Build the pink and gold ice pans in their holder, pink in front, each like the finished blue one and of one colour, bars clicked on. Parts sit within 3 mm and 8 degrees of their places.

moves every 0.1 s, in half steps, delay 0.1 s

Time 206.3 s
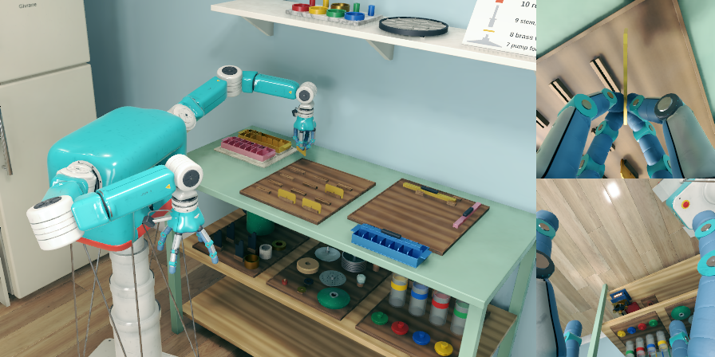C526 R455702554500600501535499594126t500427623i572500623m500572623r428500623e393662518 L536727779500600500543500590000t500507622i507500622m500493623r493500622e463665790

L450496565500536500500
L450496565500536500500
L451498566500536500500
L451498566500536500500
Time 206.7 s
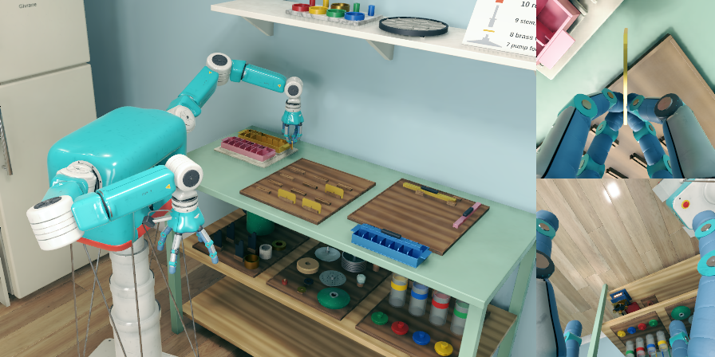C526 R455702554500600501535499594126t500427623i572500623m500572623r428500623e393662518 L525727793500600500565500576000t500507622i507500622m500493623r493500622e454655791

L448496566500536500500
L448496566500536500500
L451498566500536500500
L451498566500536500500
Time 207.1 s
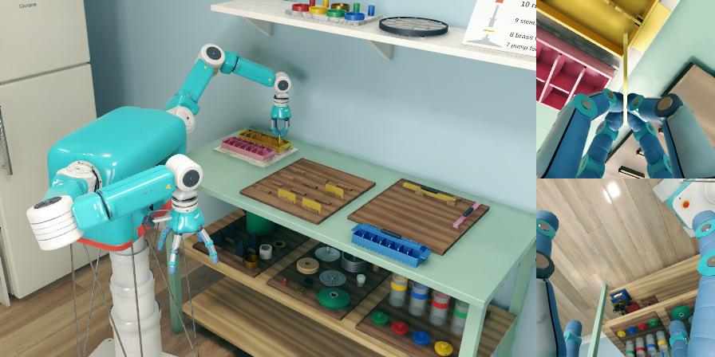C526 R455702554500600501535499594126t500427623i572500623m500572623r428500623e393662518 L514727808500600500583500555000t500507622i507500622m500493623r493500622e448648790

L450498565500536500500e476492503
L450496565500536500500
L450498565500536500500
L450502565503534501500
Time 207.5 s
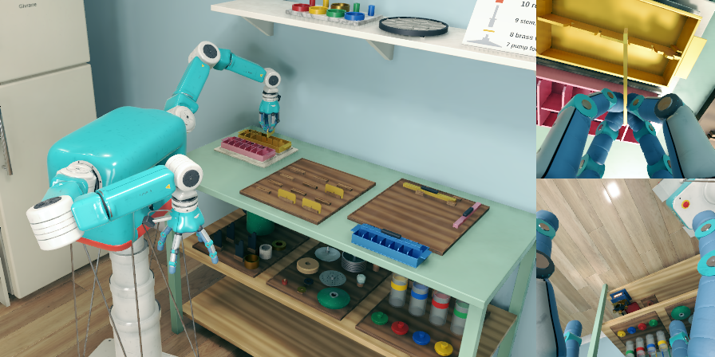C526 R455702554500600501535499594126t500427623i572500623m500572623r428500623e393662518 L503727822500600499595500531000t500507622i507500622m500493623r493500622e443647790

L460512554503530501500
L473522537500522500500
L483522519500512500500
L492512507
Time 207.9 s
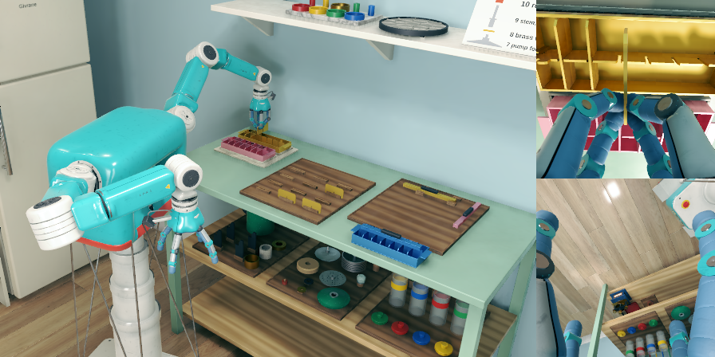C526 R455702554500600501535499594126t500427623i572500623m500572623r428500623e393662518 L495730832500600500599500512000t500507622i507500622m500493623r493500622e443648791

hold
hold
hold
L500506500
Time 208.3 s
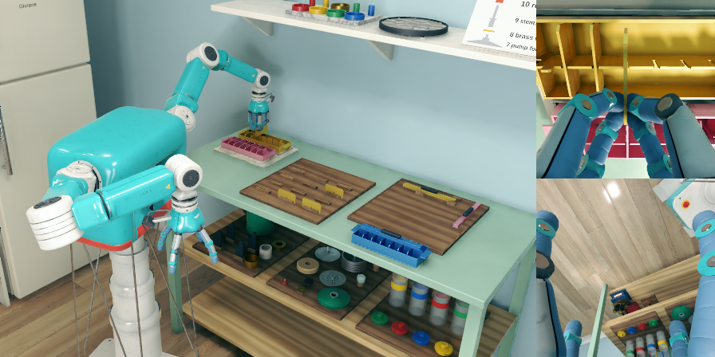C526 R455702554500600500535499594126t500427623i572500623m500572623r428500623e393662518 L495731833500600500599500512000t500507622i507500622m500493623r493500622e443648791

L497516499497500499500
L497522499
L500522500
L500526500
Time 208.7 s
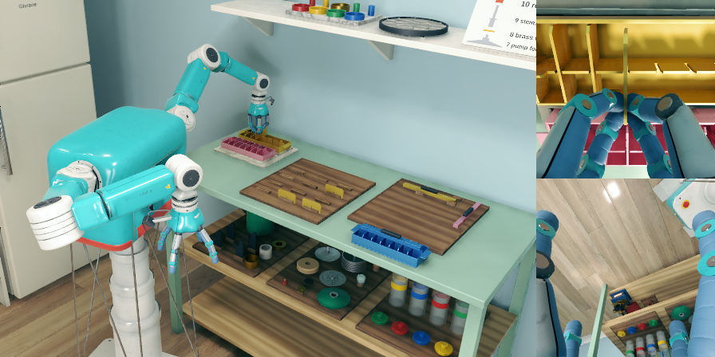C526 R455702554500600500535499594126t500427623i572500623m500572623r428500623e393662518 L495736832500600499599500512000t500507622i507500622m500493623r493500622e445650792

L498528501
L498522501
L500514500
L500506500
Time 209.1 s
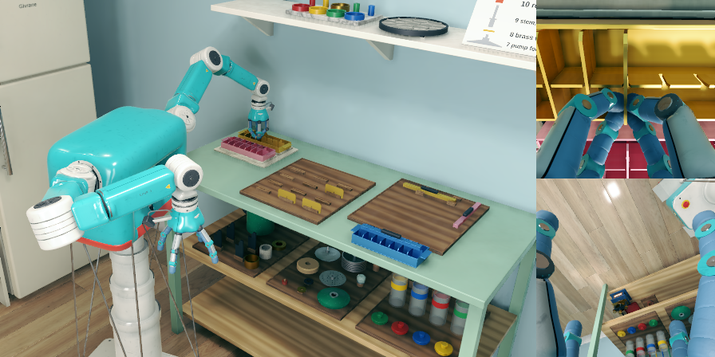C526 R455702554500600500535499594126t500427623i572500623m500572623r428500623e393662518 L495741832500600499599500512000t500507622i507500622m500493623r493500622e446652792

hold
hold
L498500501t500485490i479500485m500523483r522500484
Lt500495497i492500495m500509495r508500495
Lt500501500i501500500m500499500r499500500
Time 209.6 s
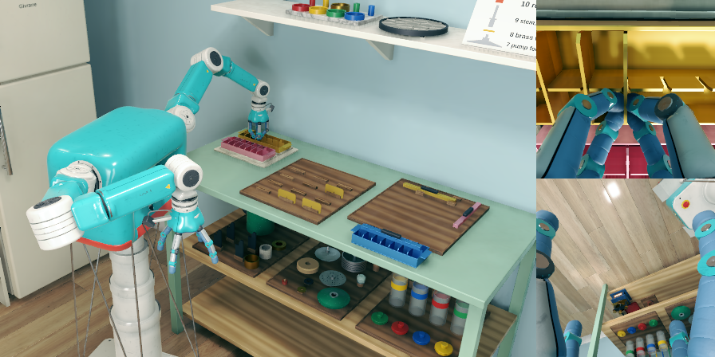C526 R455702554500600500535499594126t500427623i572500623m500572623r428500623e393662518 L495742833500600499599500512001t500507622i507500622m500493623r493500622e447653793

L499494498t500502500i502500500m500498500r498500500
L499478498t500503500i503500500m500497500r497500500
L499464498t500504500i504500500m500496500r496500500
L502456492500504500500t500506500i506500500m500493500r494500500
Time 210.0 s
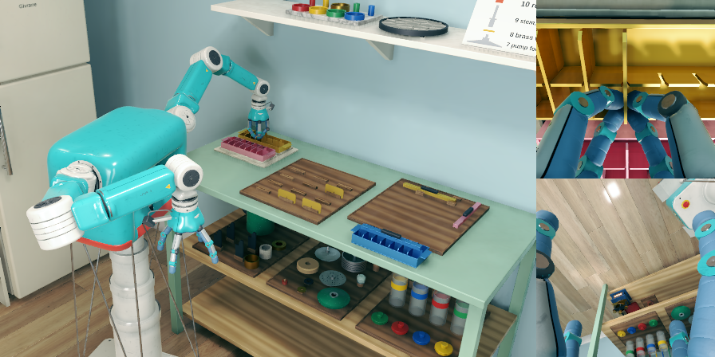C526 R455702554500600500535499594126t500427623i572500623m500572623r428500623e393662518 L495738832500600499599500512008t500511623i511500622m500489623r489500623e445651792

L505456476500510500500t500505500i506500500r494500500
L509468448500520500500i503500500m500496500r497500500
L513482420500530500500
L517492408500534500500e480482493
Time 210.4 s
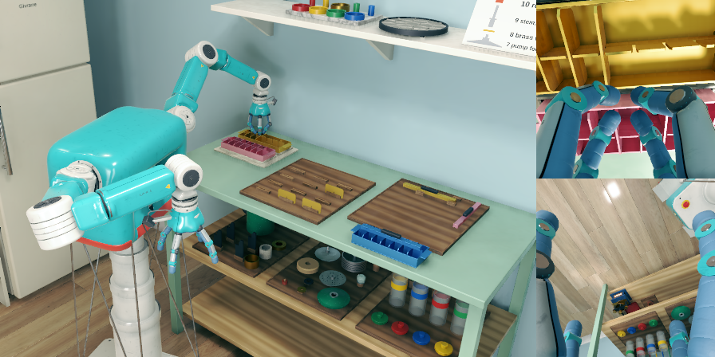C526 R455702554500600500535499594126t500427623i572500623m500572623r428500623e393662518 L497732821500600500600500497018t500516623i516500622m500484623r485500623e441645790

L517498408500536500500
L517498408497536499500i500500501r500500501
L516498406498536501500
L516498406500536500500
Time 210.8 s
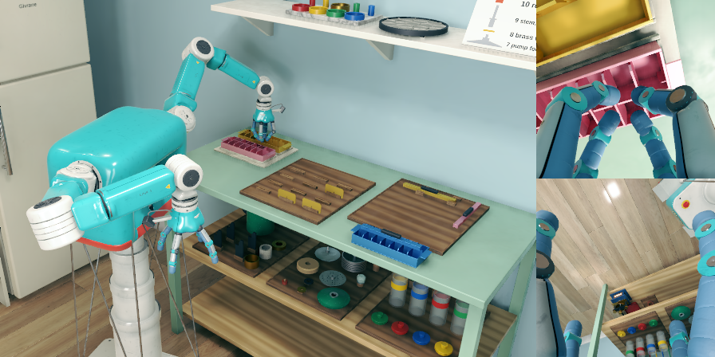C526 R455702554500600500535499594126t500427623i572500623m500572623r428500623e393662518 L501731801500600500595500470018t500516623i516500623m500484623r484500623e439643789

L516498406500536500500
L516498406497536499500
L515498407497534499500
L516498406500536500500
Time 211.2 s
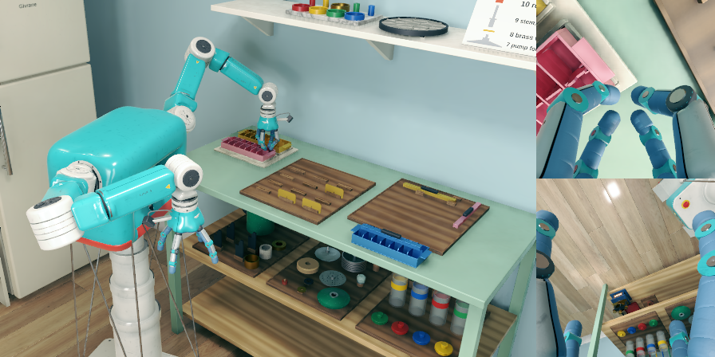C526 R455702554500600500535499594126t500427623i572500623m500572623r428500623e393662518 L505731780500600500584500445018t500516623i516500623m500484623r484500623e442644789

L517498408500536500500
L517498408498536501500
L516498406498536501500
L516498406500536500500
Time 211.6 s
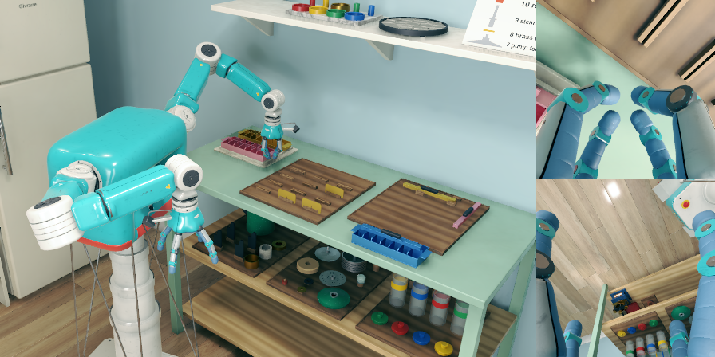C526 R455702554500600500535499594126t500427623i572500623m500572623r428500623e393662518 L508731762499600500568500426018t500516623i516500623m500484623r484500623e447648790

L515498407499534498500
L516498409499534498500
L516498409500536500500
L516498406500536500500e577566477
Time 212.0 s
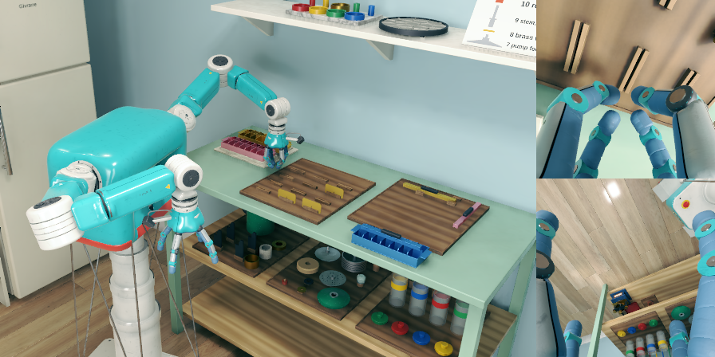C526 R455702554500600500535499594126t500427623i572500623m500572623r428500623e393662518 L512731742500600500546500411018t500516623i516500623m500484623r484500623e459659791

L516498406500536500500
L516504409500536500500
L514512415498534501500
L510524438498524501500
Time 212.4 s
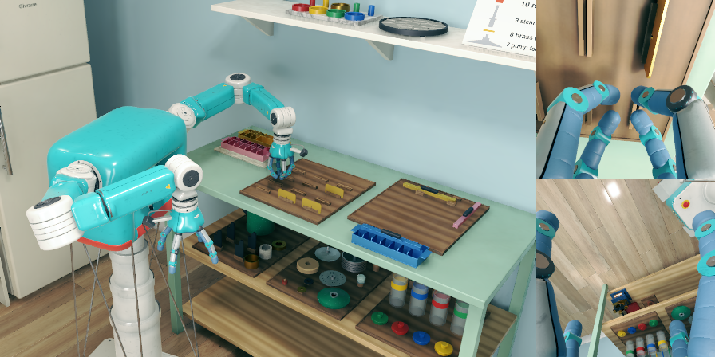C526 R455703554500600500535499594126t500427623i572500623m500572623r428500623e393662518 L517733720500600500517500401018t500516623i516500623m500484623r484500623e480677782

L505532465499512498500
L500522488499506498500
L499506498
hold
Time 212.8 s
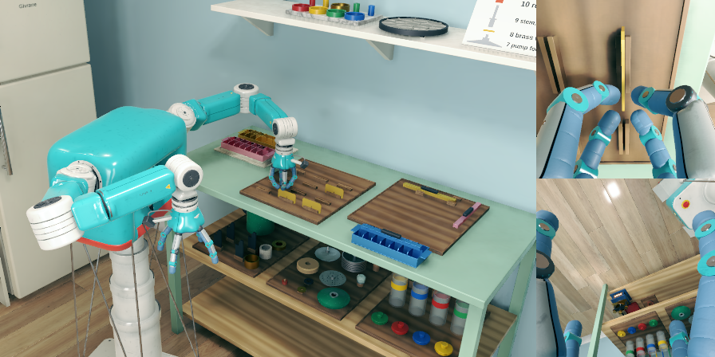C526 R455702554500600500535499594126t500427623i572500623m500572623r428500623e393662518 L517738715500600500510500401018t500516623i516500623m500484623r484500623e483681779

hold
L498502504500498500500
L497508507
L497514507
L498518504
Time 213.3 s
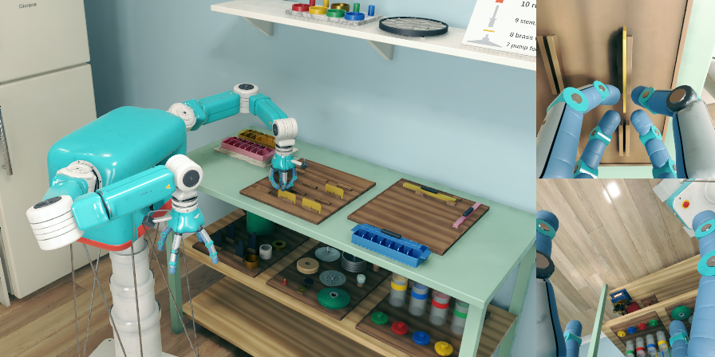C526 R455702554500600501535499594126t500427623i572500623m500572623r428500623e393662518 L517739715500600500511500401018t500516623i516500623m500484623r484500623e483681779

L498514501
L499508498
hold
hold
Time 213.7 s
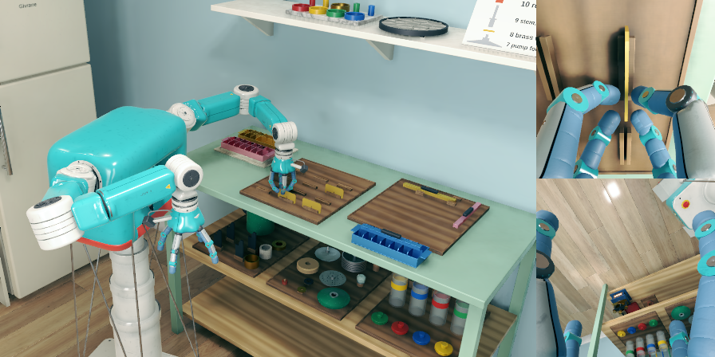C526 R455702554500600501535499594126t500427623i572500623m500572623r428500623e393662518 L517743716500600500511500401018t500516623i516500623m500484623r484500623e483683779

hold
Lt500496500i494500500m500505500r506500500
hold
Lt500496500m500505500r506500499
Lt500496500i494500499m500505500r507500499
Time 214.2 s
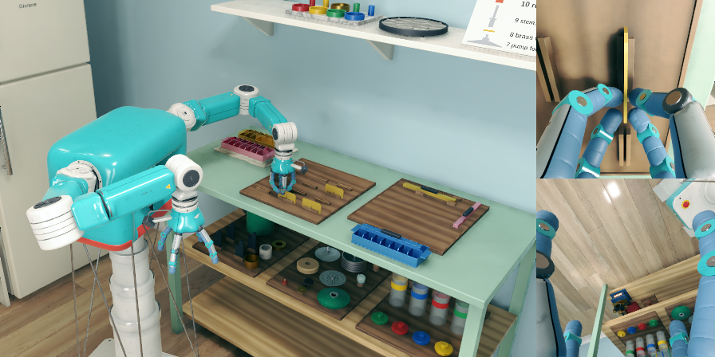C526 R455702554500600501535499594126t500427623i572500623m500572623r428500623e393662518 L517743716500600500511500401011t500512623i511500624m500488623r489500624e483683779

Lt500496501i494500500m500505500r506500500
Lt500496501i496500500m500505500r501500500
Lt500499500i497500499m500502499r503500499
Lt500492495i486500491m500514492r515500491
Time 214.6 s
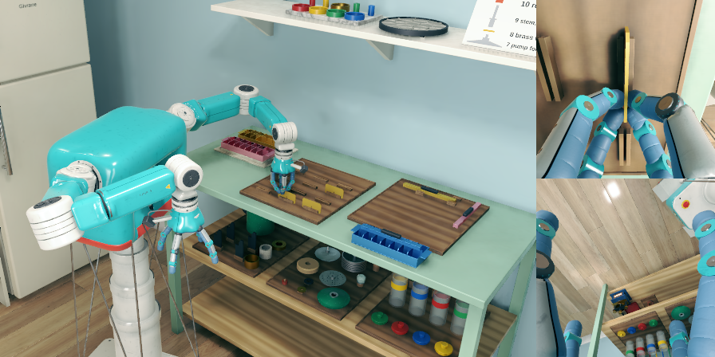C526 R455702554500600501535499594126t500427623i572500623m500572623r428500623e393662518 L517742716500600500511500401006t500509624i509500625m500490624r491500624e483683779

Lt500484488i475500481m500524482r526500481
Lt500479484i469500474m500530476r532500474
L498496501m500528477r530500475
L498492501t500482487i471500476
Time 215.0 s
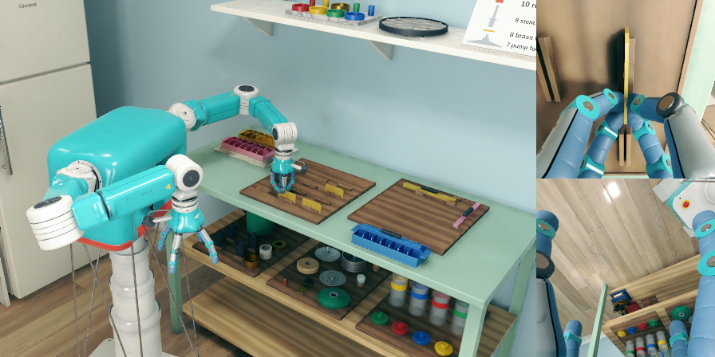C526 R455702554500600501535499594126t500427623i572500623m500572623r428500623e393662518 L517742716500600500511500401001t500507622i507500623m500493622r493500623e483683779

L500480500r529500476
L500462500
L499444505500498500500
L496434516500494500500
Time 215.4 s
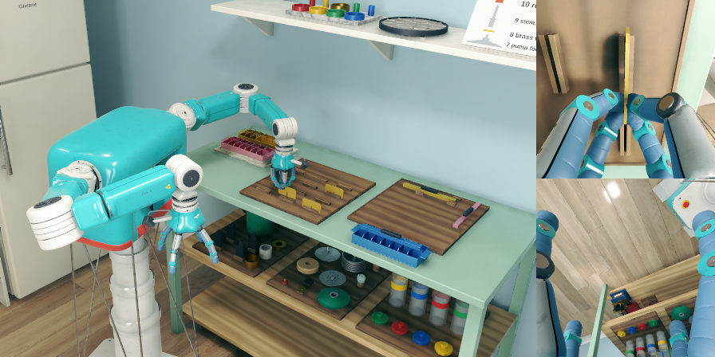C526 R455703554500600501535499594126t500427623i572500623m500572623r428500623e393662518 L517737716500600500511500401001t500507622i507500623m500493622r493500623e483681779

L494440536500486500500
L490462564500474500500
L486482583500466500500
L485492588500464500500
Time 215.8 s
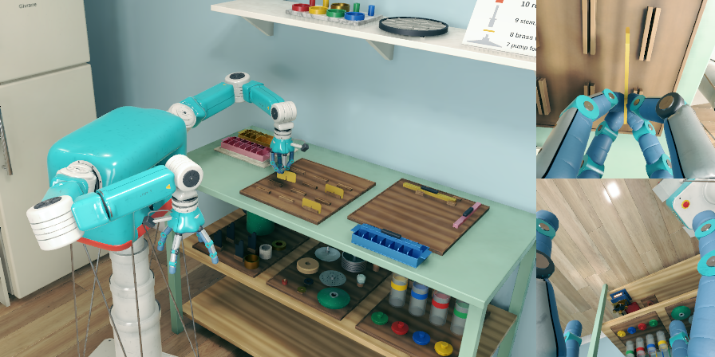C526 R455703554500600501535499594126t500427623i572500623m500572623r428500623e393662518 L516727726500600500526500403001t500507622i507500623m500493622r493500623e476673784

L487496587500466500500
L488498589501466502500
L488498589501464502500
L488498589500464500500
